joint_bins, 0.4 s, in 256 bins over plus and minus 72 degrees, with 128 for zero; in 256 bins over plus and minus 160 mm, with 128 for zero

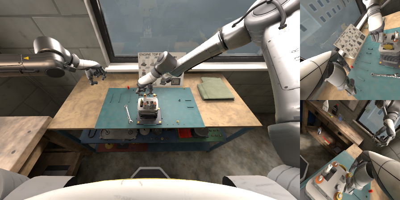R joints 107 39 -128 98 2 25 81, 554 32 210, -1 3 -100, -18 98 3, 9, tips 17 33 122, 18 69 124, 7 47 79, -10 44 71. L joints 85 89 -90 129 77 -40 31, 580 287 297, 0 0 -100, -81 58 0, 13, tips 16 -30 123, 18 -72 124, 7 -47 80, -11 -44 71. Torso joints 825. Base. Head 0 50. Camera 133 2 669, 64 0 -77, 0 -100 0

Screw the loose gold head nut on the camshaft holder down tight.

127 123 129 116 123 149 117 5 128 132 128 128 125 128 128 128 129 128 128 128 128 128 128 128 128 128 128 32 128 128 128 128 128 128 128 128 128 128 128 128 128 128 128 128 128 128
